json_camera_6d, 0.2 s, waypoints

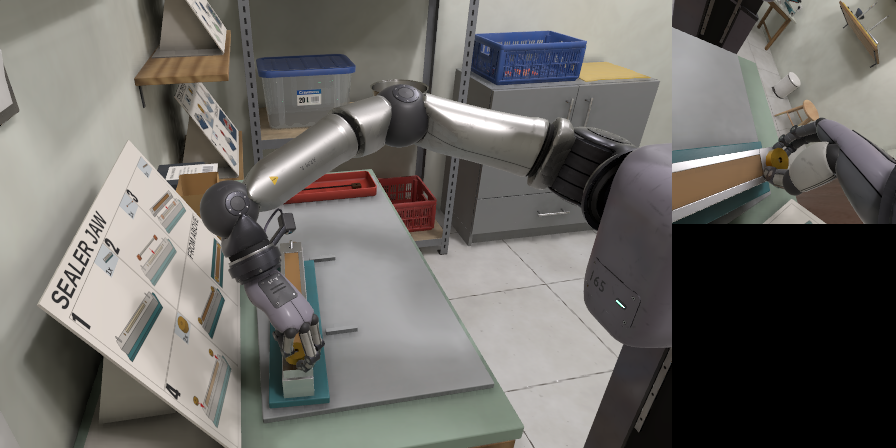R -51 164 626, 1 86 52, 70 37 -62, 21, tips 14 23 104, 20 56 105, 5 57 104, -8 36 46. Base. Camera 544, -1 -86 -51
{"arm": {"position": [-0.051, 0.164, 0.626], "rotation": [0.718, -0.363, 0.594, 0.696, 0.367, -0.617], "gripper": 0.021, "thumb": [0.014, 0.023, 0.104], "index": [0.020, 0.056, 0.105], "middle": [0.005, 0.057, 0.104], "ring": [-0.008, 0.036, 0.046]}, "base": [0.000, 0.000, 0.000]}

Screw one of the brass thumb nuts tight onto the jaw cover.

{"arm": {"position": [-0.051, 0.164, 0.625], "rotation": [0.996, -0.058, 0.070, 0.089, 0.505, -0.859], "gripper": 0.007, "thumb": [0.015, 0.041, 0.098], "index": [0.018, 0.047, 0.103], "middle": [0.005, 0.050, 0.102], "ring": [-0.008, 0.036, 0.047]}, "base": [0.000, 0.000, 0.000]}
